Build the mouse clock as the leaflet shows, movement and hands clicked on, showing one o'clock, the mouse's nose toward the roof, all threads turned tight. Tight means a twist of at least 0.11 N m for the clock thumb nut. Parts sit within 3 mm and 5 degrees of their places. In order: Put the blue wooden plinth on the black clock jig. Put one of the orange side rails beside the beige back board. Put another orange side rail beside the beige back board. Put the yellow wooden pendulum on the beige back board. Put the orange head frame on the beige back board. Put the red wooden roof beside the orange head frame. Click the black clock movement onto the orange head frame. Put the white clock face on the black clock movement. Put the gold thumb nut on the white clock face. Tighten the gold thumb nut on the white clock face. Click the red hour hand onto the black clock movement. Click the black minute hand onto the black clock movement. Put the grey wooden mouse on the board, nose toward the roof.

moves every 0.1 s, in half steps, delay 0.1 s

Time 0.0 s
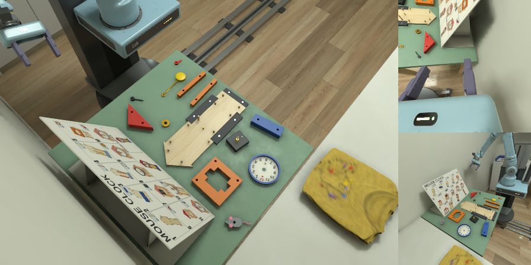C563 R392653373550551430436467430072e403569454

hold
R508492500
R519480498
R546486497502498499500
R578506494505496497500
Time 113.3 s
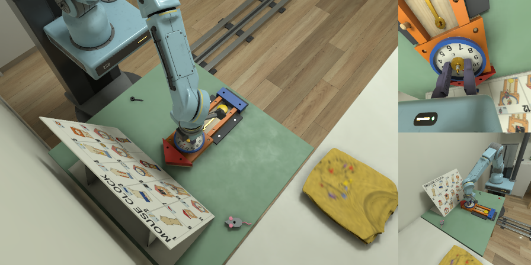C563 R497707345501600500560499420024e466607405

hold
hold
R498502500500526500500
R496502499502546500500
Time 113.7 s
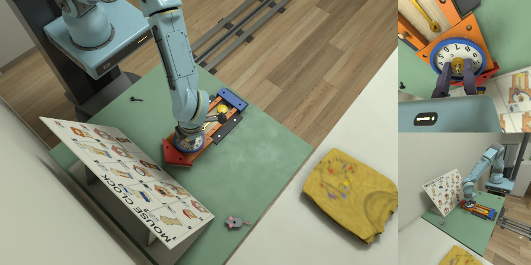C563 R497707345501600499550499413024e467608405

R498502500502536500500
hold
hold
R500502498500504500510
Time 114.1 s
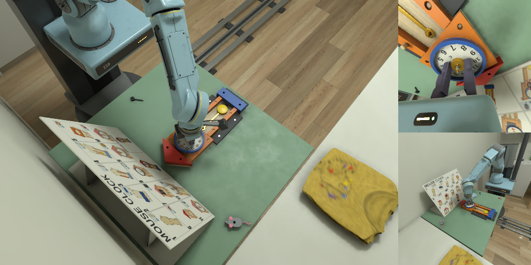C563 R497707345501600500531500405025e469609407

R501502496500504500508
hold
hold
R500498498
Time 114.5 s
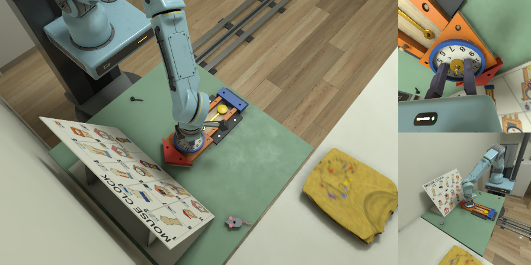C563 R497707344500600500530500405033e469609406

hold
hold
hold
R499470506500500498500
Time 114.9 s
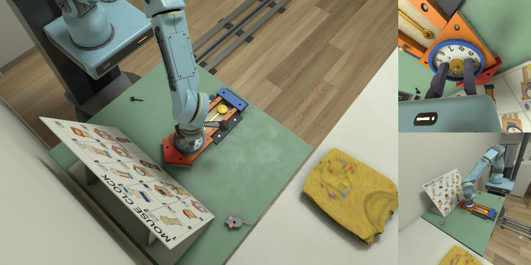C563 R497707344501600500529500404033e469609406

R496440517501496496500
R490432547503488488500e454430528
R489444578507482481500
R483458595510478478500
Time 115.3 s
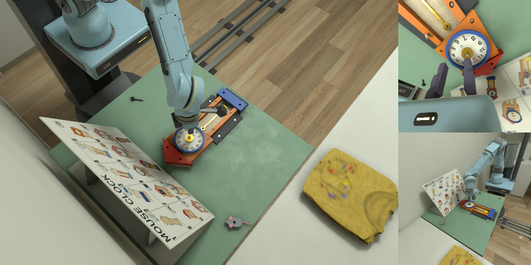C563 R496696351507600502535499406033e464600410

R482470605512474476500
R480482606514474477500
R479490608516474477500
R480496608516474477500
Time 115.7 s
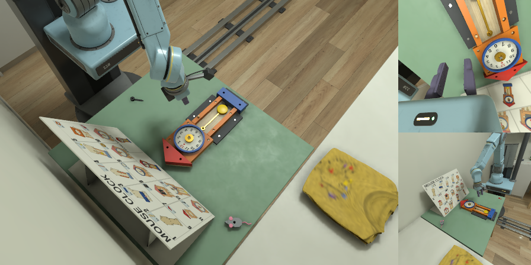C563 R492690374523597513551499414033e449585417

R480502608518474478500
R479508610520474478500
R480514608520474478500
R480522608519474480500
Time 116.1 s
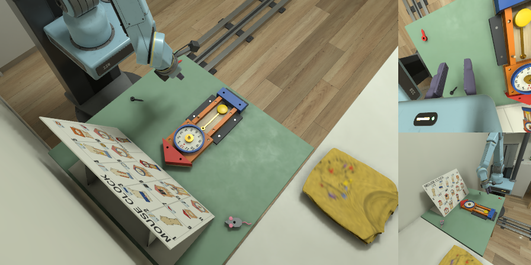C563 R487691397534589530566500425033e439579418

R479528604521474482500
R480542596520476484500
R482550580518480486500
R487552554513488491500
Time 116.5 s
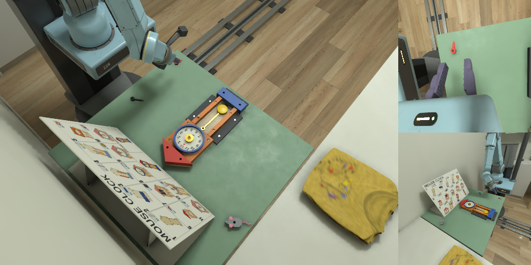C563 R483698419538579548579500438033e437580413

R493544527507494496500
R498526510
R500510502
hold
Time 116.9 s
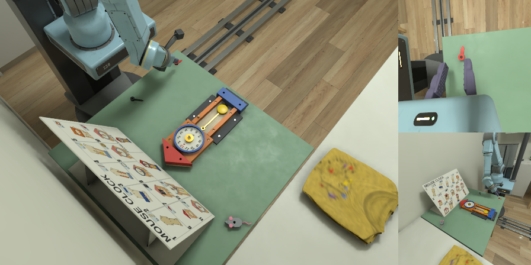C563 R481705424538576553581500442033e440587404

hold
hold
R508512508500500500489
R514524518500502500500
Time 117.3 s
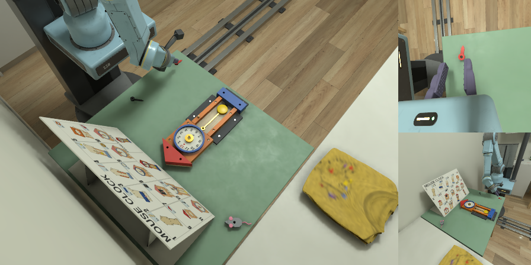C563 R481706424538576553581500442033e440588404

R514532518
R509532513500502500500
R506526508
R501518502
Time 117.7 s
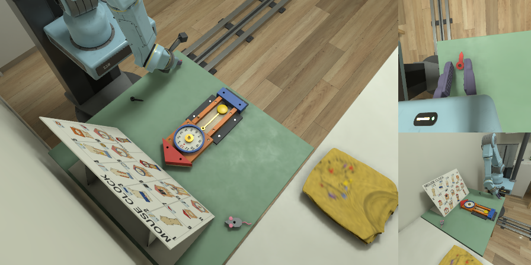C563 R484713428539576553581500441022e445593400

R500510500
hold
hold
R498504501498500500490
R498500501498500500490
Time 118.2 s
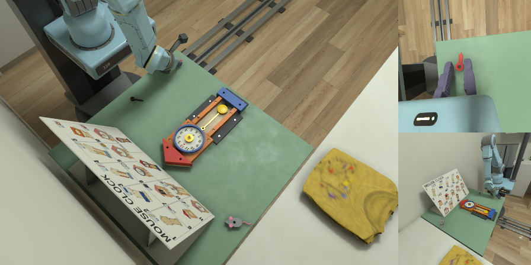C563 R484713428539575553580500441022e446595399

R498498501500500500479
R500498502500500500500
hold
R500500500
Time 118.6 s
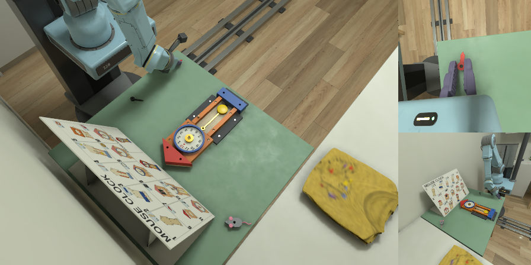C563 R483713429539575553580500441013e446594399

hold
hold
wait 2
R500476492500492500500
R500456484500480500500
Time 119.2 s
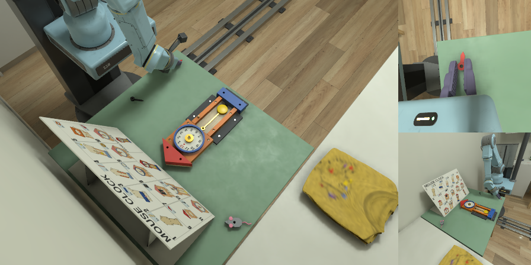C563 R483713428539575553581500441013e446594399

R501460471500468500500e505474538
R503474462500458502500e529492534
R503482455500448502500e534506521
R502484451500444502500e528516503
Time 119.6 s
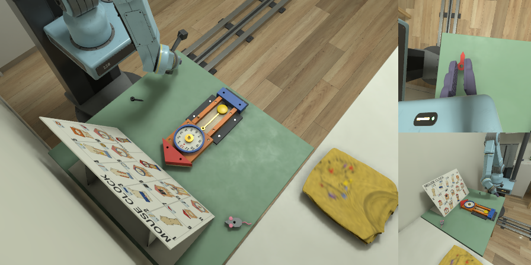C563 R484704420520576562595500470013e448589407

R503488447500444502500e523522489
R504488443500442500500e522526485
R504490443500440500500
R504490443500442500500
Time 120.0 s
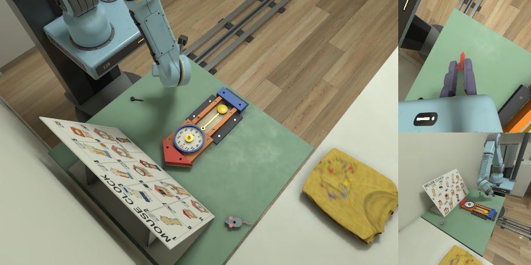C563 R485701410496576565600500507013e451593406

R504490443500442500500
R504492441500442500500
R506492442500442502500
R506494442500442502500
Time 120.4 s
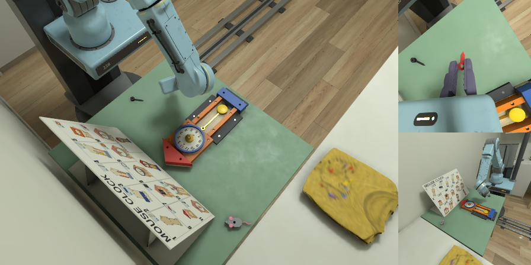C563 R485699395465576555585500553013e457601402

R506494442500442500500
R506494442502440500500
R508494442502440500500
R509494440500442500500
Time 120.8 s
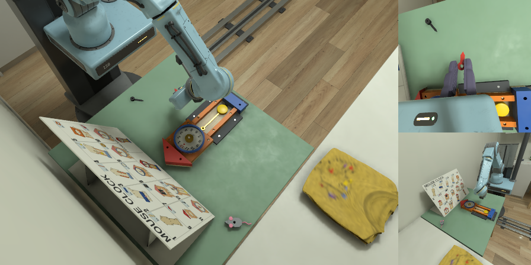C563 R487697383445575536555500584013e462607401

R509496438500442500500
R509496438500442500500
R509498438500440500500
R510496441500442500500
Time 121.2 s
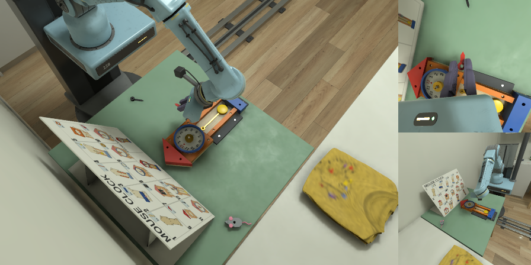C563 R488696371436575513520500598013e465609401

R511498439500440500500
R511500439500440500500
R513500439500442500500
R514502444500446500500
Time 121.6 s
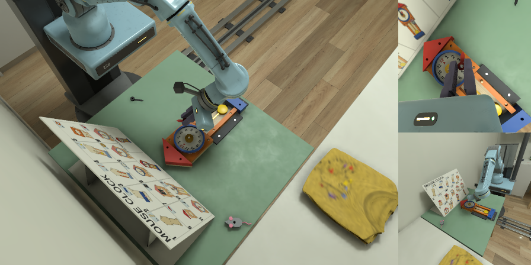C563 R490696357436575484477500597013e467610402

R511506453500454500500
R509508463502462500500
R505508479502476500500
R502506492
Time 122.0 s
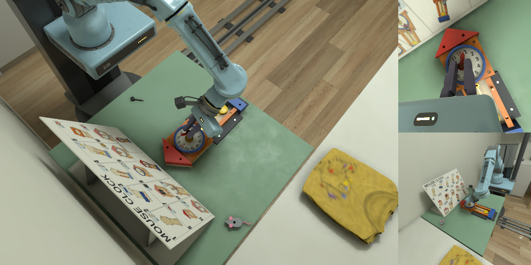C563 R493697348443575466448499585013e466610402

hold
R500500500
hold
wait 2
R499512504500500498500
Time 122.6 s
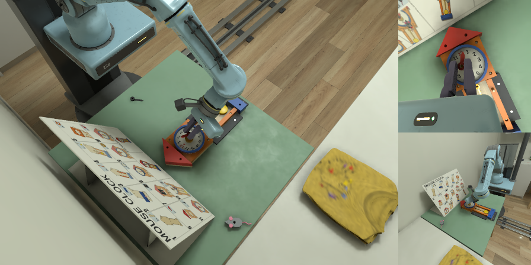C563 R493697347444575465446500584013e466610402

R498522508
R499524506
R501522504
R501522502
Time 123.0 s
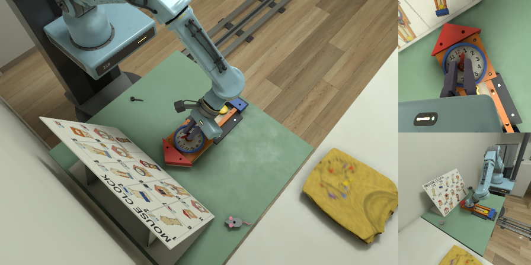C563 R493701348445576465446500584013e466611401

R500522500
R500516500
hold
hold
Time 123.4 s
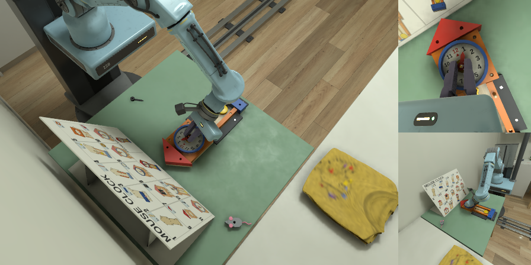C563 R493704349445576465446500584013e468613401

R500510500
R500516500
R500522500
R500526500
hold
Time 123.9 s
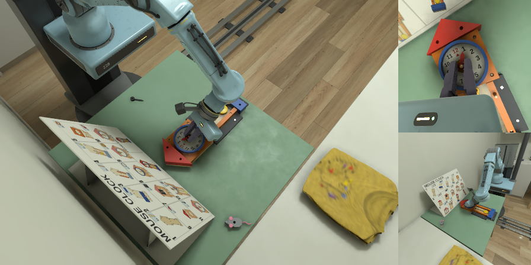C563 R493705349445575464447501585013e468613401

hold
R498510500
R498498500
R498494500
hold
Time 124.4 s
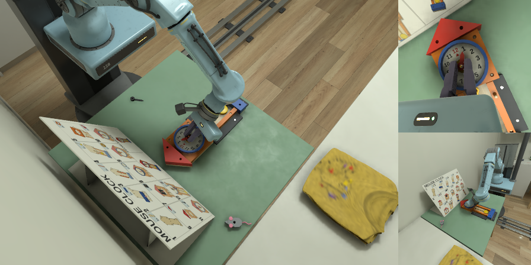C563 R493705349445576465447500585013e468613401

R500494500500500500500
hold
hold
hold
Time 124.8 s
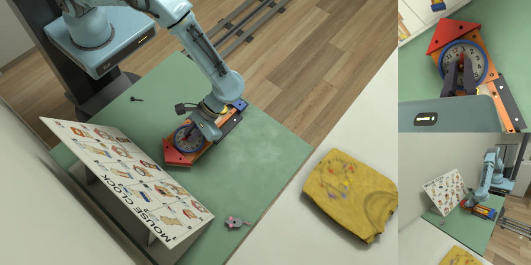C563 R493704349445576466447500585013e467613401

R500500500
R500504500
hold
hold
R497500503500500500510
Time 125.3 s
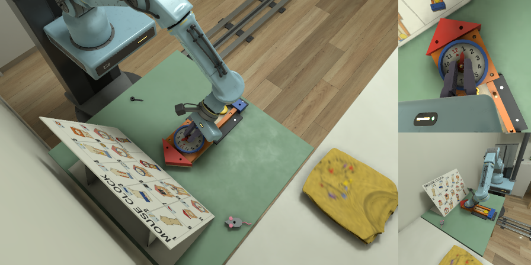C563 R493705348445576466447500585013e468613401

R497500505500500500507
hold
hold
hold
